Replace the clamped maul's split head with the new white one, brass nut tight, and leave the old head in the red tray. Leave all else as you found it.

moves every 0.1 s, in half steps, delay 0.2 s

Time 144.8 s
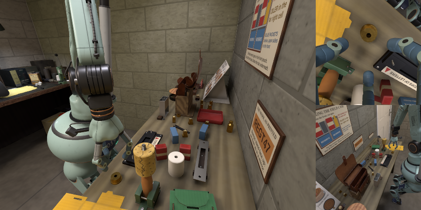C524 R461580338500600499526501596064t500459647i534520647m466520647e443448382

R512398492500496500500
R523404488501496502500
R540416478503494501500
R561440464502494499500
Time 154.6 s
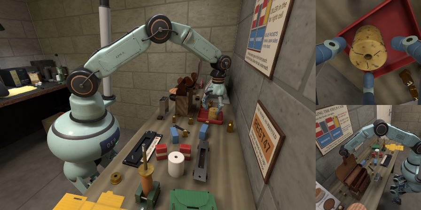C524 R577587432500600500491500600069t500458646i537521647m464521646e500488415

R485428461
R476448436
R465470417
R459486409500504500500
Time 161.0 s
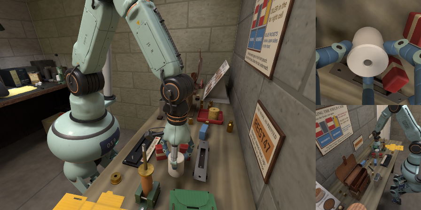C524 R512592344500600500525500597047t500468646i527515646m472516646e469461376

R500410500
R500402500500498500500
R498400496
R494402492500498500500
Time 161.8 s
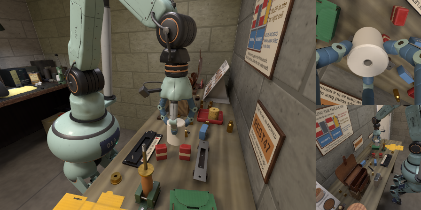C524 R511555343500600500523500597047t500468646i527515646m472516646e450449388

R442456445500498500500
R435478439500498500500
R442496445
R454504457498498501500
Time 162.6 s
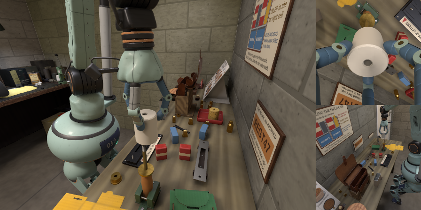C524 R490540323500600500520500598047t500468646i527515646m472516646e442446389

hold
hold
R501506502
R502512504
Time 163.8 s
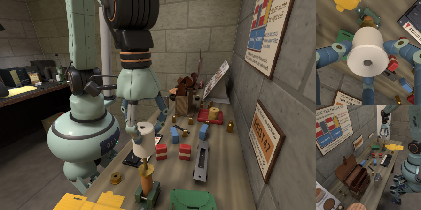C524 R489550322500600500520500598047t500468646i527515646m472515646e444447386

R500544500
R500536500
R500524500
R501514502
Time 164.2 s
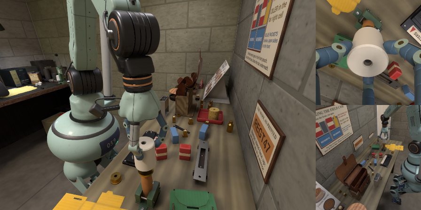C524 R489561322500600500520500598047t500468646i527515646m472516646e448449381

R501506502
hold
hold
R500500500t500511497i486493495m514492495
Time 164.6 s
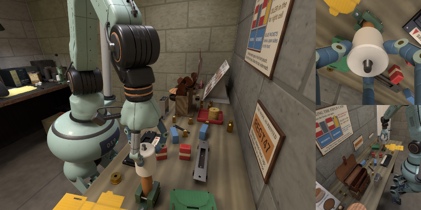C524 R489565322500600500520500598047t500468646i527515646m473516646e449450380

R500498500t500501500i499500500m501500500
Rt500498500i502501500m498501500
Rt500496500i503502500m497502500
Rt500492500i508505500m493504500
Rt500491500i508505500m493504500
Rt500495500i506504500m495503500
Ri502501500
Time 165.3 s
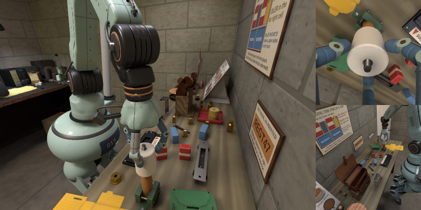C524 R489564322500600500520500598056t500463646i531517646m469518646e449450380

R500496500
R500482500
R500462500
R500442500
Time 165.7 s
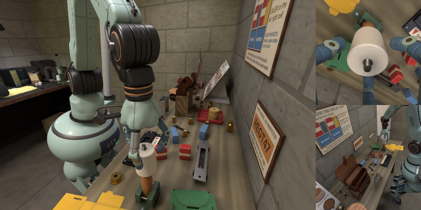C524 R489564322500600500520500598067t500458646i536521646m464521646e449450380

R493434503t500509500i492496500m508495500
R473444514t500503500i495497499m505497499
R452462526501502502500i498499500m502499500
R432482539t500504500i496498500m504498500
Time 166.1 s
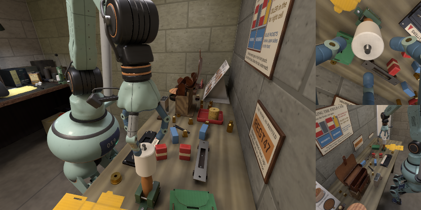C524 R488553323500600500520500598065t500459646i535520647m465520646e445448385

R419502545500504500500t500504501
R414520547500504500500t500504500
R425538542501504502500t500502500i499499500m501500500
R450564529501504502500t500510497i489493496m511494496
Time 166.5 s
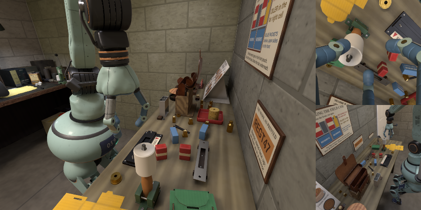C524 R474548330500600499522500598053t500465646i530517646m471517646e436444397

R469586518t500502500i499499500m501499500
R484596509501502502500t500506499i493496498m507495498
R493600503500504500500t500497501i504503502m496502502
R498602501500504500500
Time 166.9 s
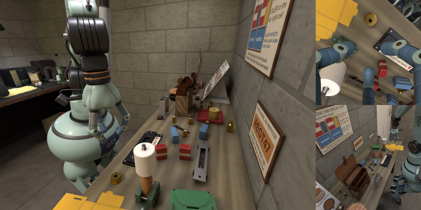C524 R462562337500600500524500597038t500472645i523513645m477513645e435444399

R498592501
R498580501t500499501
R500562500
R500542500
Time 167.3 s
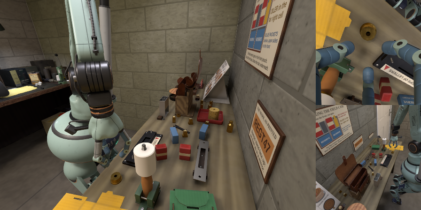C524 R461584338500600501527499596045t500469646i526515646m474515646e444448382

R498524501
R498510501
R500502500
hold
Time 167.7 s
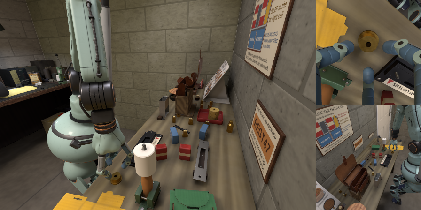C524 R461594338500600500527500596046t500469647i527516647m474515646e449453373

hold
R500512500
R499526498
R499532498
R499534498
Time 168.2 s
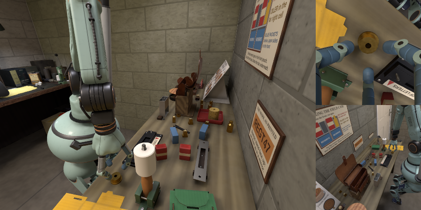C524 R461595338500600500527500596046t500469647i527516647m474515646e450453371

R500528500
R500518500
R500508500
hold
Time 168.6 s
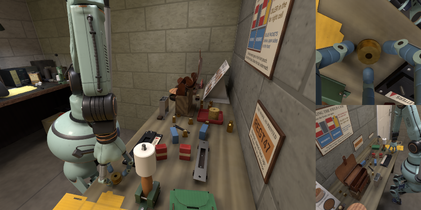C524 R460602338500600500527500596046t500469647i527516647m474515646e453458365

hold
Rt500506500i496497500m504498500
hold
Rt500506500m504498500
Rt500506500i496498500m504498500
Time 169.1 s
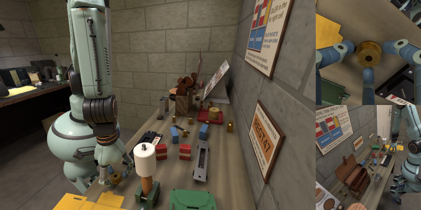C524 R461603338500600500527500596044t500470647i526515647m474515646e454458364

Rt500506500i496498500m504498500
Rt500506500i496498500m504498500
Rt500500499i496498500m504497500
Rt500504498i495497498m505497498
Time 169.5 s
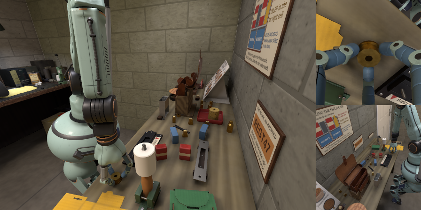C524 R461603338500600500527500596032t500478647i521512647m479513647e454458364

Rt500510495i488493494m512493494
Rt500517493i482490490m518490490
Rt500517493i482489490m518490490
hold
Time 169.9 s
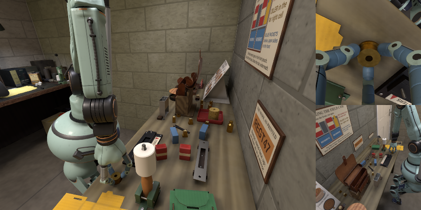C524 R460603338500600500527500596029t500479647i520511647m480511647e454458364

Rt500515493
hold
hold
R500486500
R500468500
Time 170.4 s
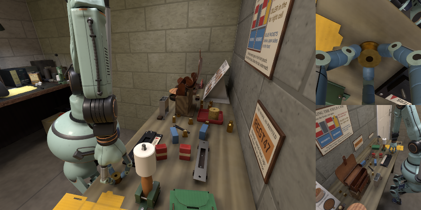C524 R461603338500600500527500596027t500480646i519512646m481511646e454458364

R501444502
R501424502
R500410500500498500500
R501400497500492500500
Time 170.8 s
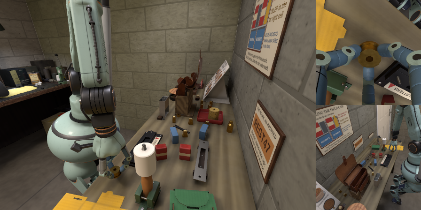C524 R461594338500600500527500596027t500480646i519512646m481511646e450454370

R504398498500484500500
R507398497500476500500
R514400492501472502500
R522402486501470502500
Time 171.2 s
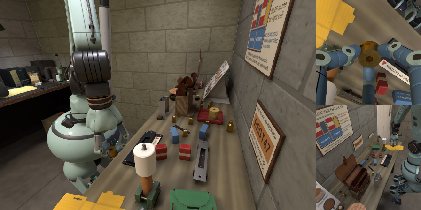C524 R461572338500600499518501598027t500480646i519512646m481511646e440446389

R540416478502470499500
R558438468502470499500
R573466458500472500500
R581492455500472500500
